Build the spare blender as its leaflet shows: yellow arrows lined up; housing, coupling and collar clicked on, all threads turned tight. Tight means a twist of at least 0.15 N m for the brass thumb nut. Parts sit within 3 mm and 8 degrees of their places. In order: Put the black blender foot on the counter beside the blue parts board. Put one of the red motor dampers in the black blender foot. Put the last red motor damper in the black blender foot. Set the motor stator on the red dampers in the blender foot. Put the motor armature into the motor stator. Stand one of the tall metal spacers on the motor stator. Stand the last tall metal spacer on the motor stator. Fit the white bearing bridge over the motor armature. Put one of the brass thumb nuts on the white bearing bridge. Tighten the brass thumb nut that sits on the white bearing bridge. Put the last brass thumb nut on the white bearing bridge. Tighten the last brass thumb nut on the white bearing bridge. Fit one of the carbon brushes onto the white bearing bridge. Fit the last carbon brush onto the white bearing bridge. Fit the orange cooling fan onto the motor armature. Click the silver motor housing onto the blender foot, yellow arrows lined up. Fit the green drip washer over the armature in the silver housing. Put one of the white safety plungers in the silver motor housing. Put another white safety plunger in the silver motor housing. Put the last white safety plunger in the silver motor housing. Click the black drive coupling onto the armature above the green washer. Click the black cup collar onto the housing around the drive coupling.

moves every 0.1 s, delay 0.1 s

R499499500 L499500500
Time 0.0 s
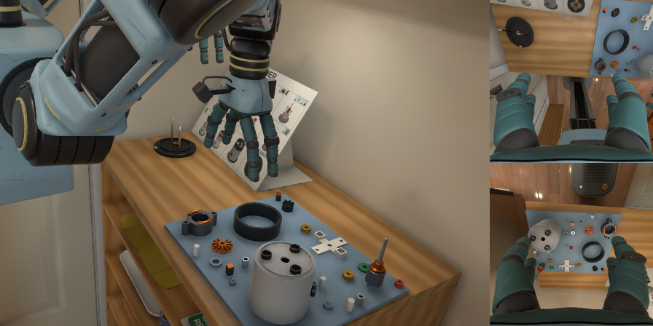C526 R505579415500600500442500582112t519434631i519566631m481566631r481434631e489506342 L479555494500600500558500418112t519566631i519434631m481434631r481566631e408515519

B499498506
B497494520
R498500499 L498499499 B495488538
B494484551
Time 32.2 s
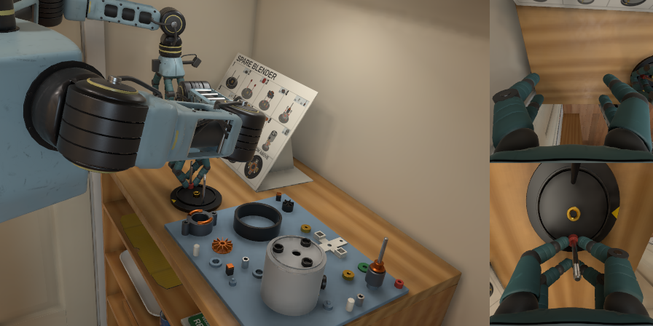C526 R478638499499600499414499449010t519490630i519516631m481506628r481494628e502574426 L457606548500600499552499414091t518553631i519446631m481447631r481553631e387542517

R500498498t500503499i500495498m500497499r500503499
R499494498t500499500i500501500m500501500r500499500
R498489498t500497500i500503500m500503500r500497500
R498478497t500497500i500503500m500503500r500497500
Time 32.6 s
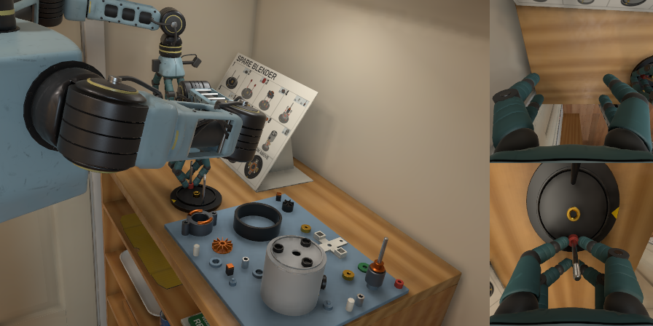C526 R478637498499600499414499449013t519489631i519518631m481507629r481493629e502573426 L457606548500600499552499414091t518553631i519446631m481447631r481553631e387542517

R499469498
R500473498t500498500i500499500m500504500r500496500
Rt500497500i500497500m500505501r500495501
R500493498m500506502r500494502
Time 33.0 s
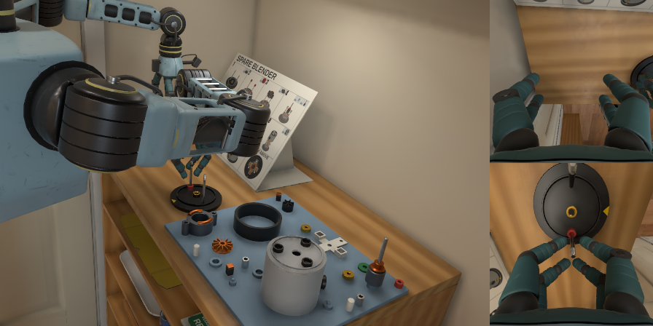C526 R478629498499600499414499449017t519486631i519519631m481510629r481490629e504570426 L457606548500600499552499414091t518553631i519446631m481447631r481553631e387542517

Rm500505502r500495502
hold
Rm500502501r500498501
R500491499t500487501i500512501m500514501r500486501
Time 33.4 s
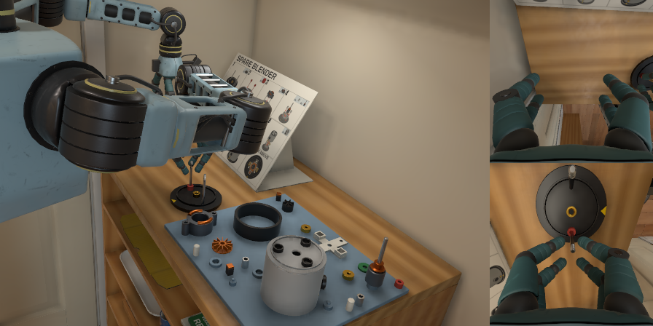C526 R478628498499600499414499449017t519484631i519517631m481516631r481484631e504569426 L457606548500600499552499414091t518553631i519446631m481447631r481553631e387542517

R500477499i500513500m500514500r500486500
R503466496t500489500i500512500m500512500r500488500
R508465491
R519471483499499500500
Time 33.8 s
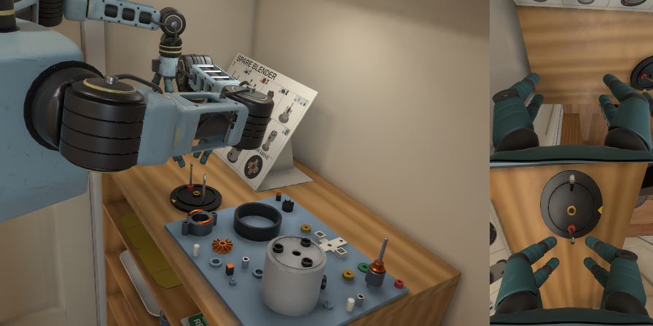C526 R478621498499600499414499449041t519471631i519528631m481528631r481472631e505567426 L457606548500600499552499414091t518553631i519446631m481447631r481553631e387542517

R531478474499498500500
R542484466499497500500
R550490460499496500500
R554493456499496500500
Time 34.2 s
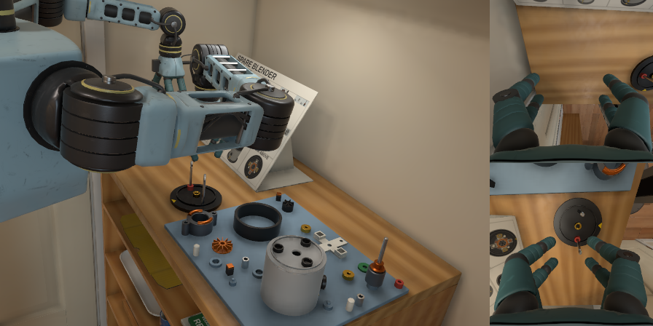C526 R491614489499600499416499446044t519470631i519530631m481530631r481470631e515563416 L458606548500600499552499414091t518553631i519446631m481447631r481553631e387542517

R556495454499496500500
R557495454499495499500
R557496454499495499500
R557496454499494499500
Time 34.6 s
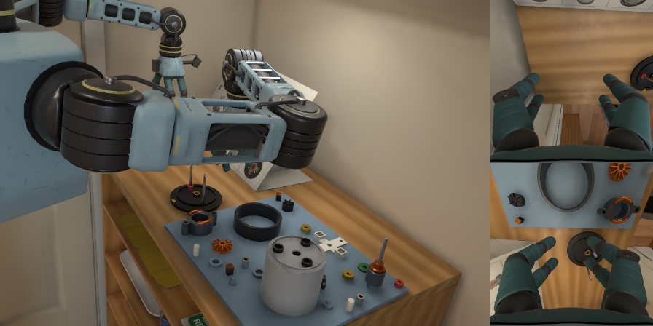C526 R507613477500600499418499443044t519470631i519530631m481530631r481470631e523563405 L458606548500600499552499414091t518553631i519446631m481447631r481553631e387542517

R557496454499494500500
R557496454499494499500
R556496454499494499500
R556496454499494499500
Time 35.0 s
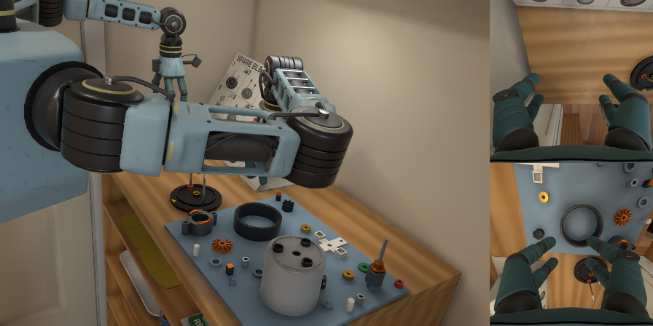C526 R527612464500600498422499437044t519470631i519530631m481530631r481470631e528562389 L458606548500600499552499414091t518553631i519446631m481447631r481553631e387542517

R555496454499494499500
R555496455499494499500
R556495455499494499500
R556495455499494499500
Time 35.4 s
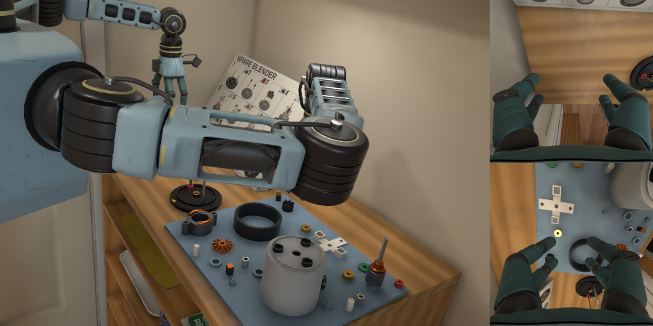C526 R546610450501600498427499432044t519470631i519530631m481530631r481470631e530560377 L458606548500600500552499414091t518553631i519446631m481447631r481553631e387542517

R556495455499494499500
R555495455499495498500
R555495455499495498500
R555496455499495498500
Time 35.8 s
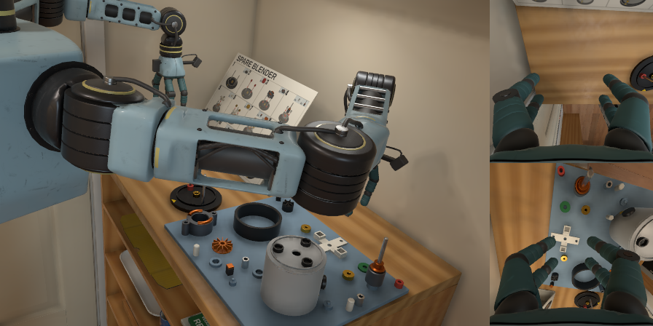C526 R567609434502600497432499427044t519470631i519530631m481530631r481470631e530559368 L458606548500600500552500414091t518553631i519446631m481447631r481553631e387542517

R554496456
R551497459500496499500
R545498463
R536502470500497498500
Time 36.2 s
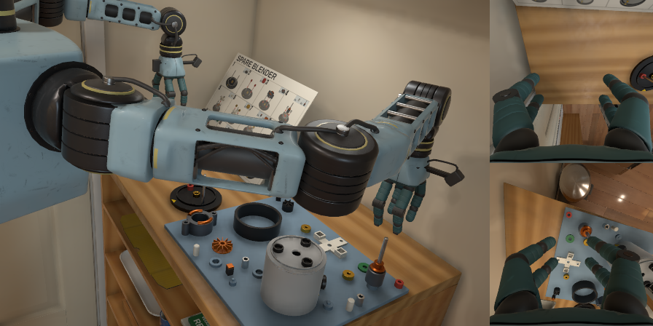C526 R585608421502600497435499424044t519470631i519530631m481530631r481470631e530558368 L458606548500600500552500414091t518553631i519446631m481447631r481553631e387542517

R527507478
R518519486
R510535492
R504547496
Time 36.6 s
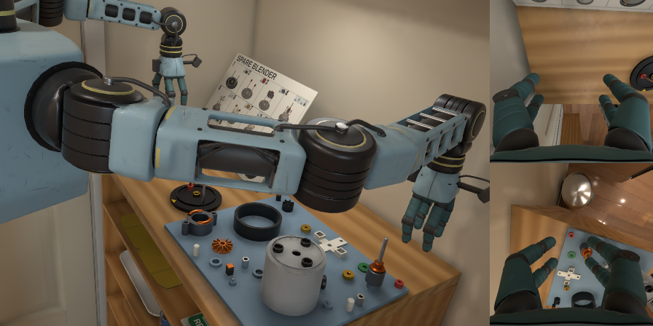C526 R593612416503600497436500423044t519470631i519530631m481530631r481470631e530558370 L458606548500600500552500414091t518553631i519446631m481447631r481553631e387542517

R500552499
R498548499
R498539499
R498527500
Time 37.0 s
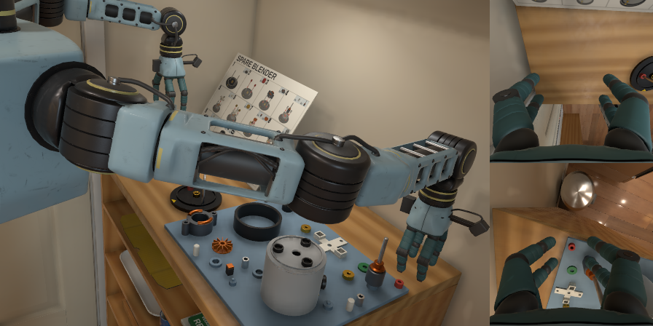C526 R594630415503600497436500423044t519470631i519530631m481530631r481470631e530565372 L458606548500600500551500414091t518553631i519446631m481447631r481553631e387542517

hold
hold
R498501500
hold
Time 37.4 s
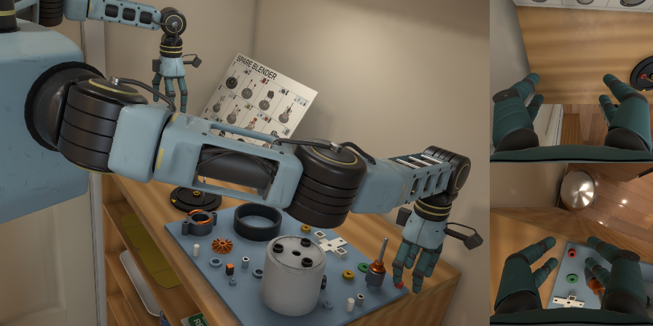C526 R594633415504600497436500423044t519470631i519530631m481530631r481470631e530567373 L458606548500600500552500414091t518553631i519446631m481447631r481553631e387542517

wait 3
R497498500
R496498501
hold
hold
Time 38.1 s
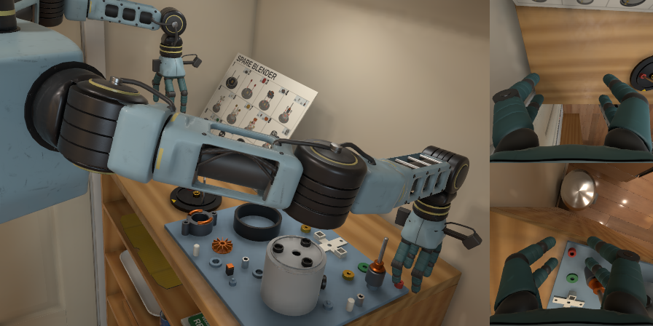C526 R593633416504600497436500423044t519470631i519530631m481530631r481470631e530567372 L458606548500600500552500414091t518553631i519446631m481447631r481553631e387542517

hold
R499507498t500503500i500497500m500496500r500504500
R500514497t500505500i500495500m500495500r500505500
R500517497m500495500r500505500
R499515498t500505500i500495500m500495500r500505500
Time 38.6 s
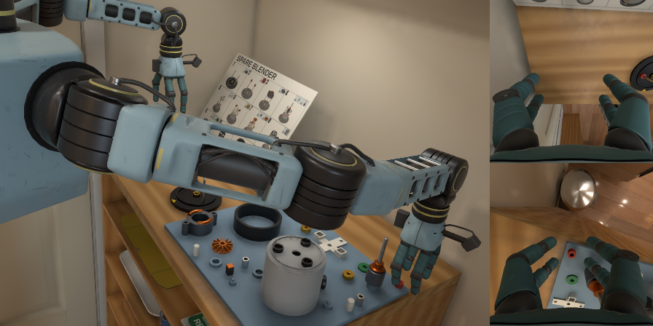C526 R594635415504600497436500423040t519473631i519528631m481527631r481473631e529567373 L458606548500600500552500414091t518553631i519446631m481447631r481553631e387542517

R499509499t500505500i500495500m500495500r500505500
R498504500t500505500i500495500m500495500r500505500
Rt500505500i500495500m500495500r500505500
Rt500505500i500495500m500495500r500505500
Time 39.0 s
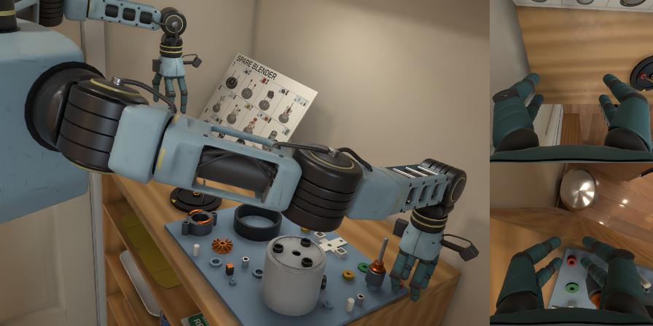C526 R594639415504600497436500423026t519479631i519522631m481521631r481479631e529569374 L458606548500600500552500414091t518553631i519446631m481447631r481553631e387542517

Rt500505500i500495500m500495500r500505500
Rt500505500i500495500m500495500r500505500
Rt500505500i500495500m500495500r500505500
Rt500505500i500495500m500495500r500505500
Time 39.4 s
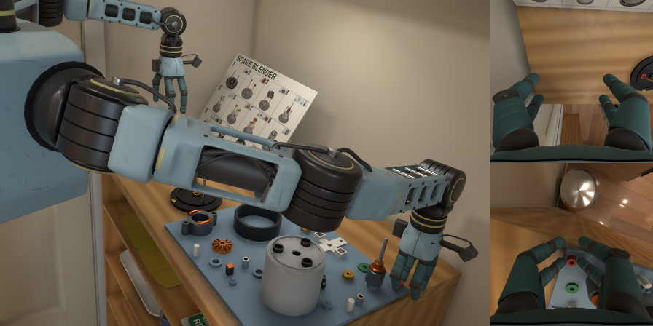C526 R594640415504600497436500423015t519485631i519516631m481516631r481484631e529569374 L458606548500600500552500414091t518553631i519446631m481447631r481553631e387542517

Rt500505500i500495500m500499500r500501500
Rt500505500i500495500
Rt500505500i500495500m500500499r500500499
Rt500505500i500495500
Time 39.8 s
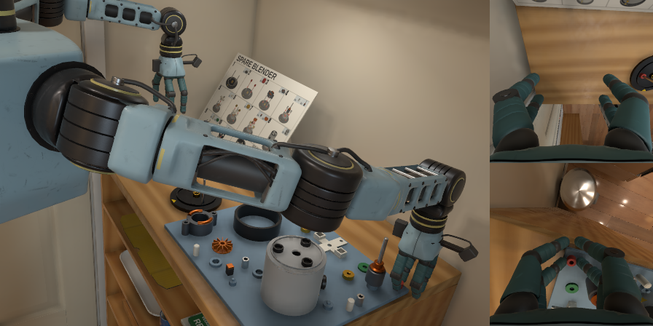C526 R594640415504600497436500423005t519491631i519512631m481515632r481485632e529569374 L458606548500600500552500414091t518553631i519446631m481447631r481553631e387542517

Ri500495500
Rt500501500i500497500
Rt500503498i500495497m500494498r500506498
Ri500496497
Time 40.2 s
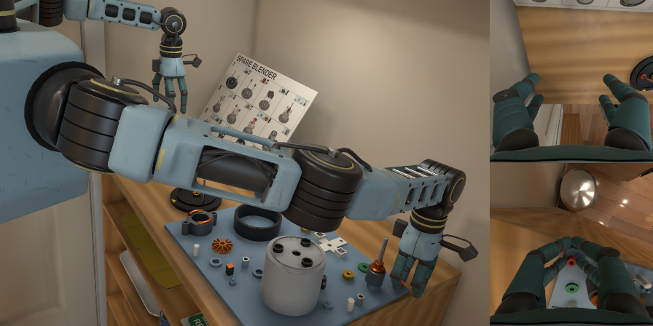C526 R594640415504600497436500423000t519494631i519508632m481515631r481485631e529569374 L458606548500600500552500414091t518553631i519446631m481447631r481553631e387542517

Ri500495497
Rt500503499i500496498
hold
hold
hold
hold
hold
Rt500502499
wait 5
R498489499
R498477500
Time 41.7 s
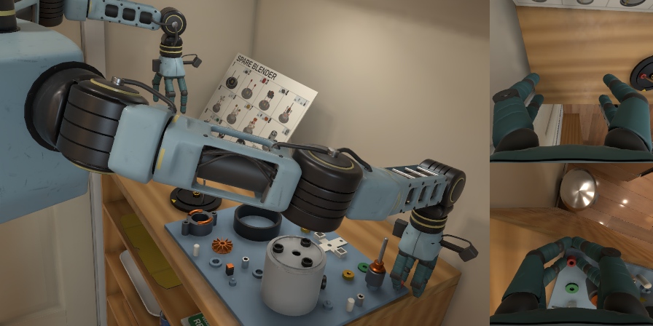C526 R594640415504600497436500423000t519495631i519508630m481514631r481486631e529569374 L458606548500600500552500414091t518553631i519446631m481447631r481553631e387542517

R498459500t500502499
R498446500i500496499
R498440499e504475496
R498441500r500505499
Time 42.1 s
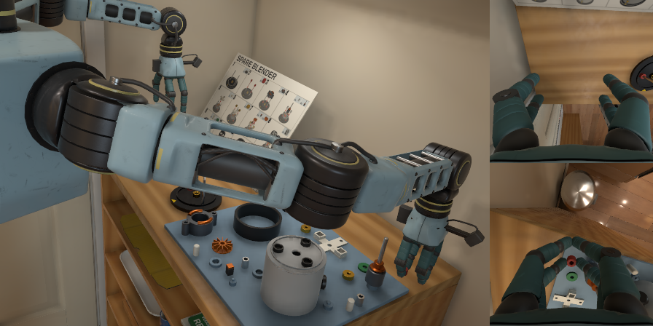C526 R594627415504600497436500423000t519495631i519508631m481514631r481486631e530563370 L458606548500600500552500414091t518553631i519446631m481447631r481553631e387542517

R495449502
R490459505i500497498
R479471512499501500500t500502499
R467481519499502500500
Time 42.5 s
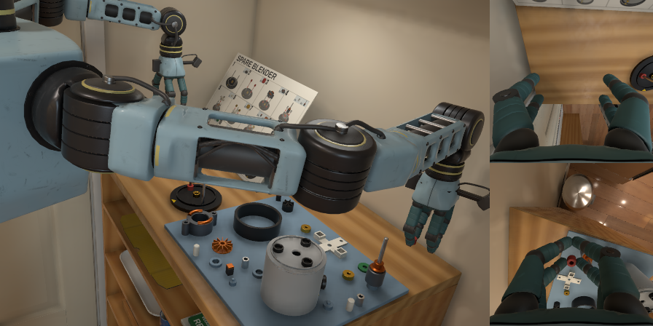C526 R592611416504600497436500423000t519495631i519508631m481514631r481486631e530557368 L458606548500600500552500414091t518553631i519446631m481447631r481553631e387542517

R454490528500503501500
R444497533500504501500
R438502537500505501500
R436504539500506501500
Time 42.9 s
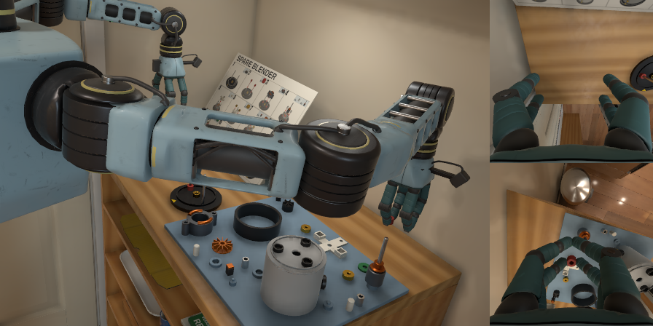C526 R580608423505600496434500425000t519495630i519508630m481514631r481486631e530557365 L458606548500600500552500414091t518553631i519446631m481447631r481553631e387542517

R436505539500506501500
R436505539500507501500
R436505539500507501500
R436505539500507501500
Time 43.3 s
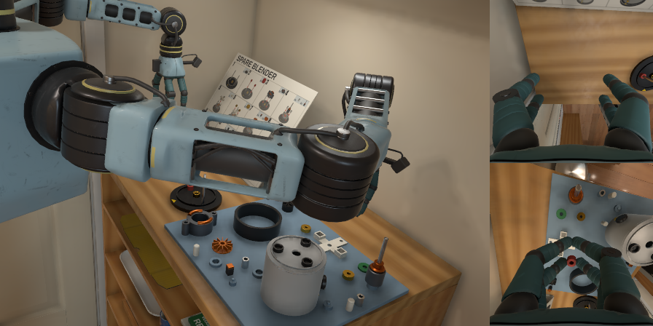C526 R558609436505600496428500430000t519495630i519508630m481514631r481486631e530559366 L458606548500600500552500414091t518553631i519446631m481447631r481553631e387542517

R436505540500507501500
R436505539501508501500e502503533
R436505539501508501500
R436505539501508501500
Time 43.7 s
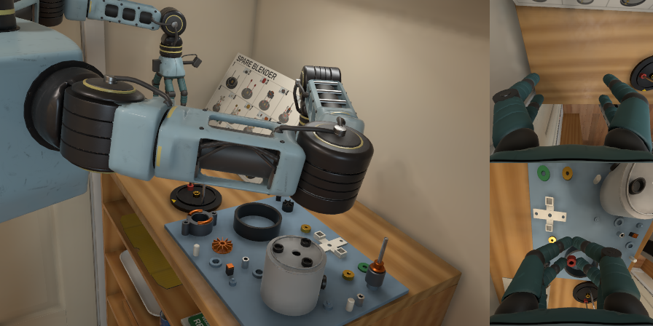C526 R540611447504600495424500436000t519495630i519508630m481514631r481486631e530560373 L458606548500600500552500414091t518553631i519446631m481447631r481553631e387542517

R436505539500507501500
R436505539500507501500
R436505538500506501500
R438505538501505501500
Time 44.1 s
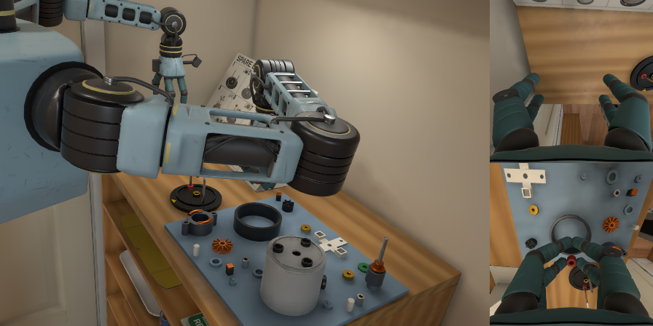C526 R519612459504600495418500442000t519495630i519508630m481514631r481486631e529562386 L458606548500600500552500414091t518553631i519446631m481447631r481553631e387542517

R442505535501504500500
R448505531501504500500
R459506524
R470506517500502501500
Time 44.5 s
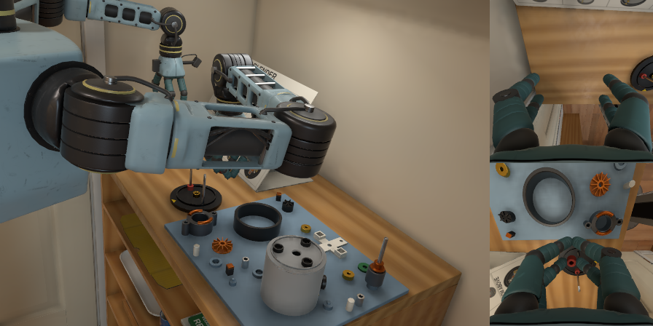C526 R499614470503600495415500447000t519495630i519508630m481514631r481486631e524564401 L458606548500600500552500414091t518553631i519446631m481447631r481553631e387542517

R482505510
hold
R497500501501500500500
R499499499
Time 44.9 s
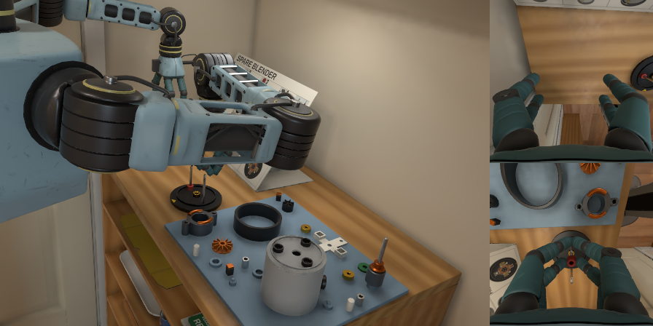C526 R491616475503600494414499448000t519495630i519508630m481514631r481486631e521565407 L458606548500600500551499414091t518553631i519446631m481447631r481553631e387542517

hold
hold
R500503499
R500506499
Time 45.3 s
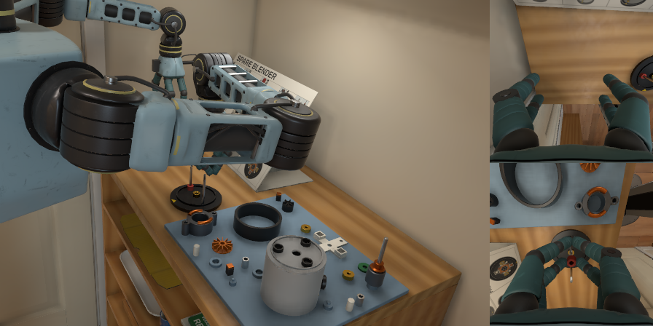C526 R491616475503600495414500448000t519495630i519508630m481514631r481486631e521565407 L458606548500600499552499414091t518553631i519446631m481447631r481553631e387542517

R500508499
R499508499
R499509499
R499511499501500499500
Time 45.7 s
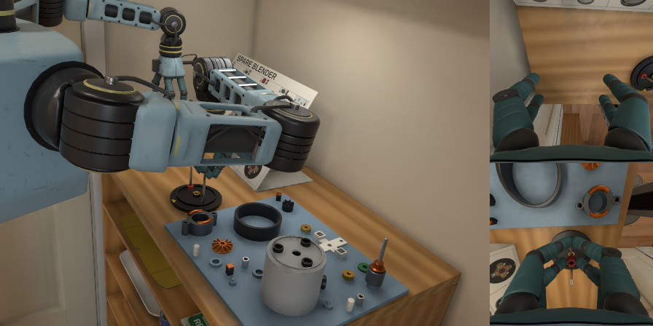C526 R491619475503600495414500448000t519495630i519508630m481514631r481486631e521566407 L458606548500600499552499414091t518553631i519446631m481447631r481553631e387542517

R500516499
R500522498502500499500
R500527498
R499530499502500499500m500495499r500505498
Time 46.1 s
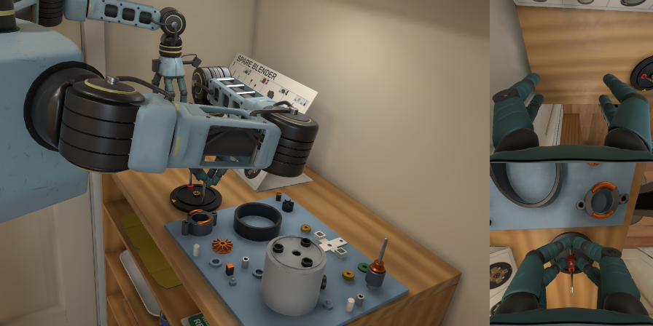C526 R491624475504600496414501448000t519495630i519508630m481514631r481486631e521568407 L458606548500600500552499414091t518553631i519446631m481447631r481553631e387542517

R499531499
R499529499
R499524499
R499518499
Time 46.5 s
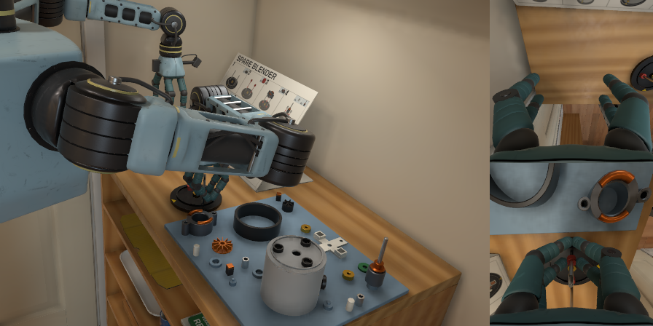C526 R491634475504600497414502448000t519495630i519508630m481514631r481486631e520572406 L458606548500600500552499414091t518553631i519446631m481447631r481553631e387542517

R499511499
hold
hold
hold
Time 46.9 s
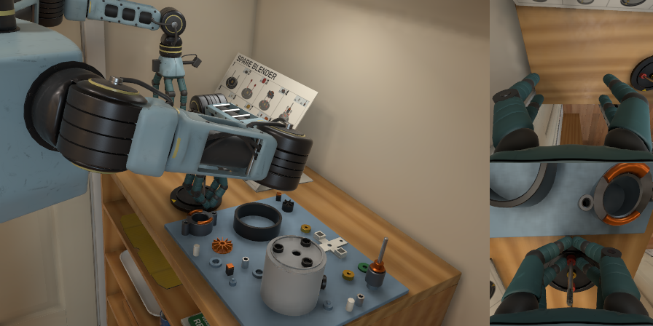C526 R491638475504600498414502448000t519495630i519508630m481513631r481487631e519574406 L458606548500600500552499414091t518553631i519446631m481447631r481553631e387542517

hold
hold
R500500499
R501500498
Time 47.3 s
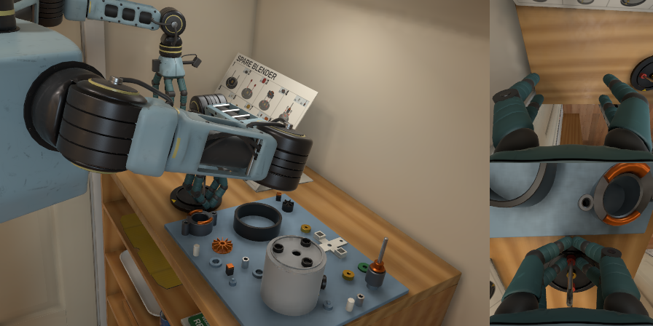C526 R491638475504600498414503448000t519495630i519508630m481513631r481487631e519574406 L458606548500600499552499414091t518553631i519446631m481447631r481553631e387542517

hold
Rm500495498
hold
R500500499
